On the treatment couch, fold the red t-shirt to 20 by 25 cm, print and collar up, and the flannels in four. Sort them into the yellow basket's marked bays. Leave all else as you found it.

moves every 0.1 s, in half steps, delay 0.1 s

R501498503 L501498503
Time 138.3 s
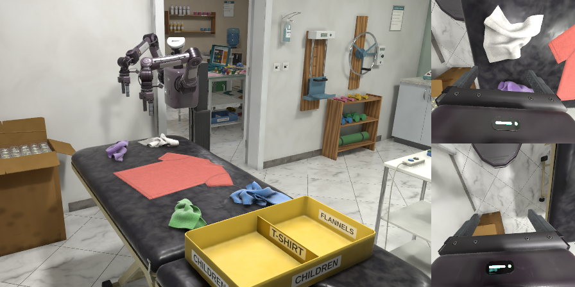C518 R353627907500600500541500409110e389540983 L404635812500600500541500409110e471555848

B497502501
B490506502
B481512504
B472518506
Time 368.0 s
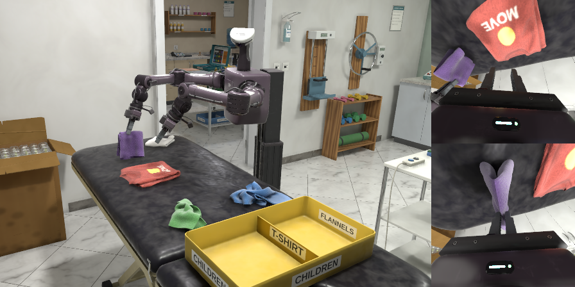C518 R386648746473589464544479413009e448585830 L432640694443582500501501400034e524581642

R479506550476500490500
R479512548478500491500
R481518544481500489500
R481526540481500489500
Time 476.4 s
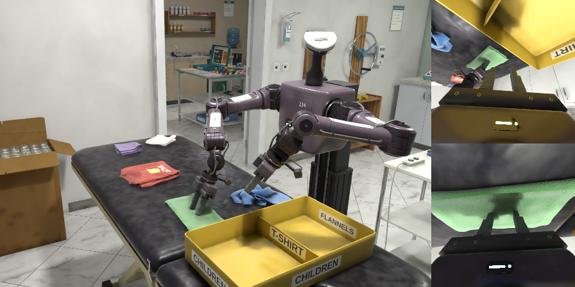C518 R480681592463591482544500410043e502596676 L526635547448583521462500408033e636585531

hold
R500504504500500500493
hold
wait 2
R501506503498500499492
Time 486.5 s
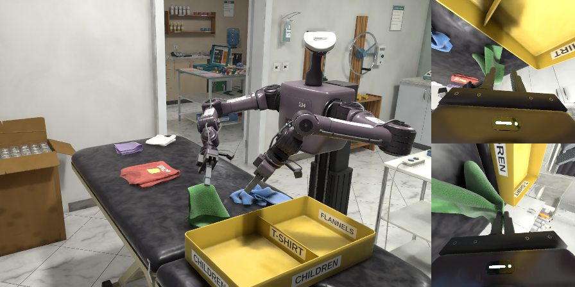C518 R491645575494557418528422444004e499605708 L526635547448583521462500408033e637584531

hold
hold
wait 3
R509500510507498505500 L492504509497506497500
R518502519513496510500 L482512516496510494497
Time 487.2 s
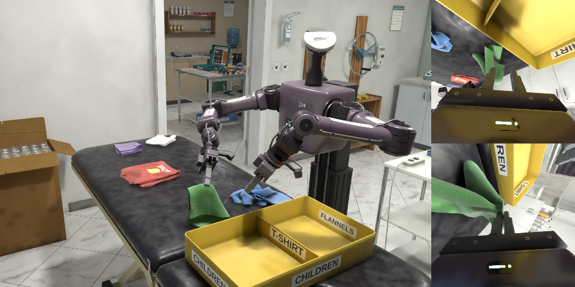C518 R491645575494556418529422444004e499605708 L526635547448583521462500408033e637584531

R524506526520494515500 L472520520493514491500
R529510530524492519500 L466526523490516487500
R531512533525490522500 L463530525491518485500
R533516536525490522500 L466534524490518487500
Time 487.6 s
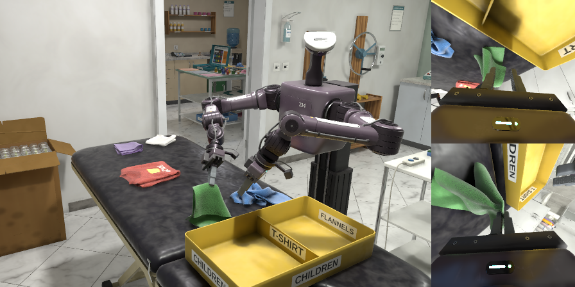C518 R496647579490566426539434436004e498601706 L520639550456587522452499412033e625583530

R534518537526488520500e496468474 L467536525491516490500
R535518535526488520500e497472471 L468538523491514490497
R535522535524488519500e499482471 L466542523492514488500
R536530533524486519500 L466546523492514488500
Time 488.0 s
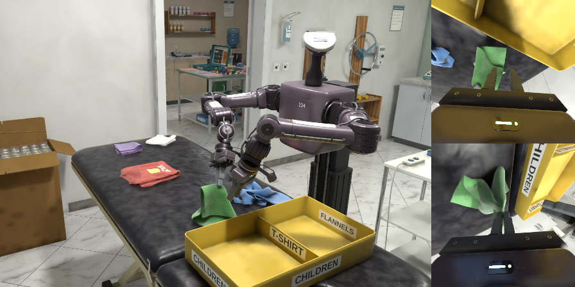C518 R503651587485578439554455429004e497595702 L512648555467592522441498419027e609583533

R533538534524484519500 L468552523493514491500
R536542533523484517500 L469552521494512493500e438506528
R536548533522484516500 L472552519494510493500
R533546529518484514500 L476546516494508493500
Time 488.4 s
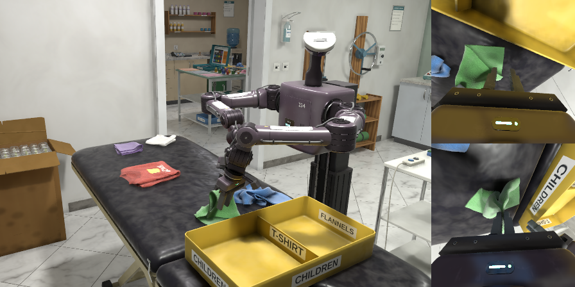C518 R510659594480585451567476430004e497594696 L505660560477595520433500426027e594584538

R527538523515488511500 L481540514496506494500
R519530517512492507500 L486530512497506497500
R510514511 L495516507
R505504504502498501500
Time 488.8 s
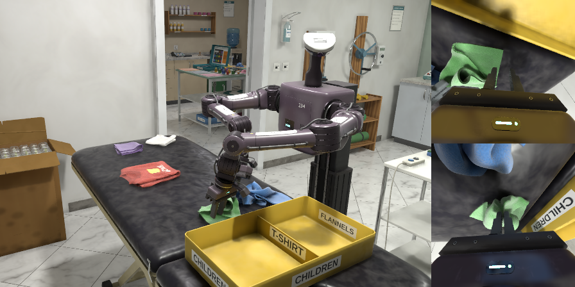C518 R516668598476588459575490434004e498596691 L500669562483597518429501430027e585587543

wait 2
L501498503
hold
R501498503500500500520
hold
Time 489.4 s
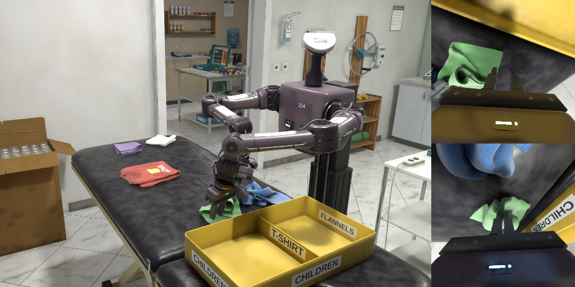C518 R516669599477588460575490435004e498596691 L499669562483597518429501430027e584587543

hold
hold
hold
hold
hold
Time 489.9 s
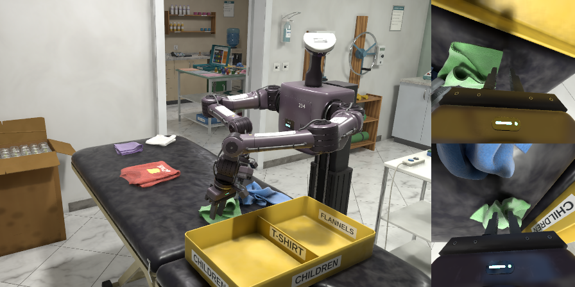C518 R517669599477589460575490435024e498596691 L500669562483597518429501430027e584587543

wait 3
R501476503e497482501
R502454501500500500503 L502498501
R502448501
R501454503500498500500
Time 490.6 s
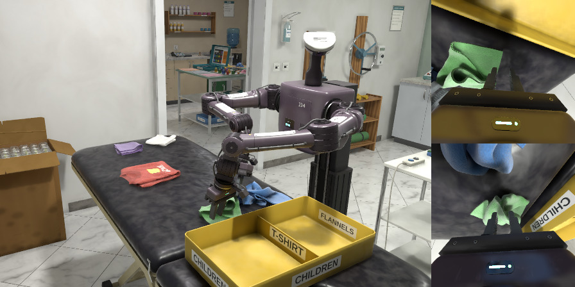C518 R516664599477588460575490435024e498592691 L499669562483597518429501430027e584587543

R492470503502494501500 L503498503500504500500
R480488502502488501500 L505500504498508499500
R466498503504478502500 L505502504497512501500
R456500505506470502500 L505504504499514502500
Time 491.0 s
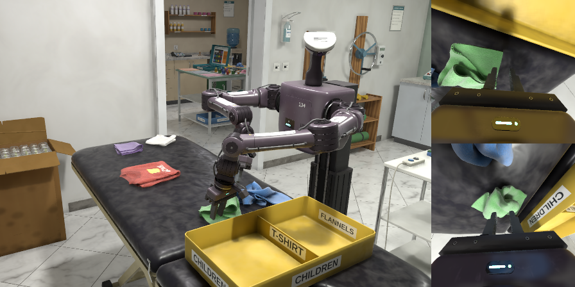C518 R514657599478589459579491439027e497589693 L500669562484597518427501432027e584587544

R450500505507466503500 L507504505500514500500
R448502504508466501500 L508504506500512500500
R450502505508466501500e497488512 L509504504500510500500
R453504504507468503500 L509504504
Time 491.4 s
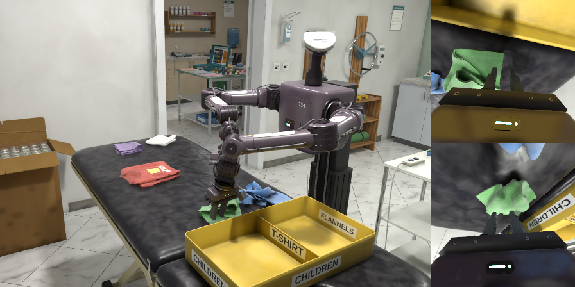C518 R503658599487591460591495459027e497589699 L501671563485597520420500440027e584587544

R455516503506470502500 L507504505
R459534504506472502500 L507506505
R463544504506474502500 L507506503
R468546504506478502500 L507504503
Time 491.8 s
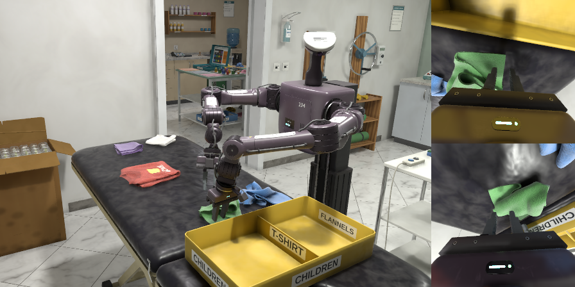C518 R493662600495593463598498481027e497588699 L502672564486597520419500441027e585587543

R472540503504482502500 L507502505
R481530503504486502500 L507502505
R492516503
hold
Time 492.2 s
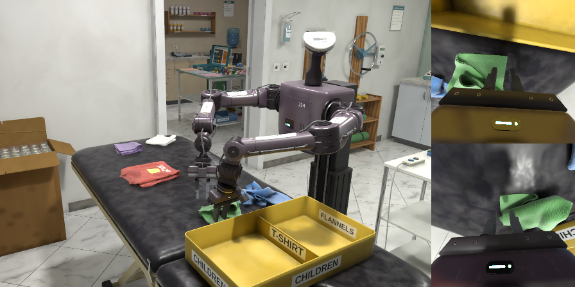C518 R487671600499594466600499496027e497591696 L503673564486597520419500441027e585588543

R501498503
hold
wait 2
R502498501
R503498499
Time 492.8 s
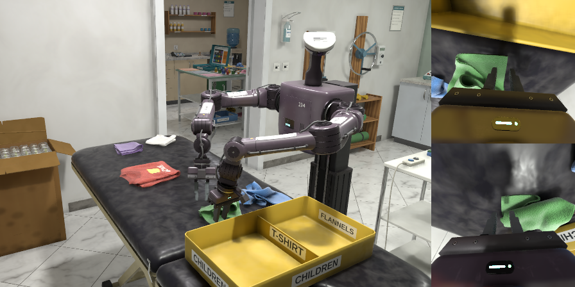C518 R486672600499594466600500496027e497591696 L503673564486597520419500441027e585588543

hold
hold
hold
R503502503 L502500501
R503506503500502500500 L502504501
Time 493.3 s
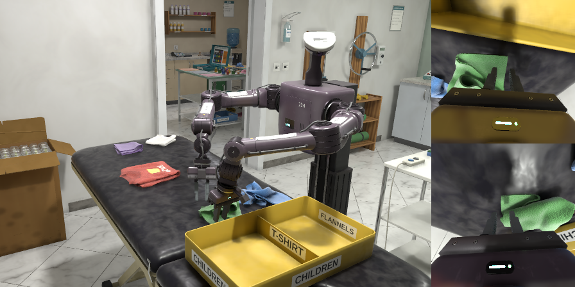C518 R486672600499594466600500496027e497591696 L503673564486597520419500441027e585588543

R503508503500504500500 L502508501
R503510503 L502510501
R505510504500504500500 L502508501
R505510504 L502508501
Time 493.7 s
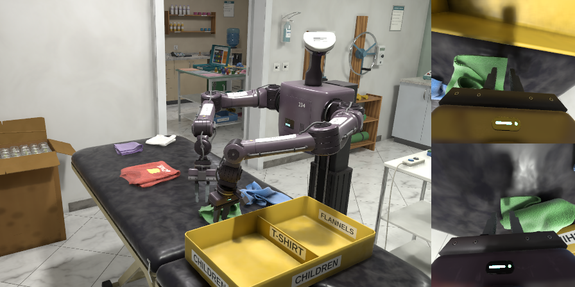C518 R487674600498594466600500494027e497592696 L503675564486597520419500441027e585589543

R503510503499504502500 L502508501
R503510503499504502500 L502508501499498502500
R504510502500504500500 L502508501
R504508502 L504508502
